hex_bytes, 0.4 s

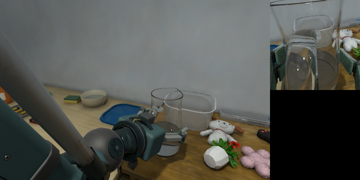R 106 301 462, 56 31 77, 78 11 -62, 117. Camera 1297, 0 36 93, 100 1 0

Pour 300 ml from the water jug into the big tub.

8008018008008008005D2
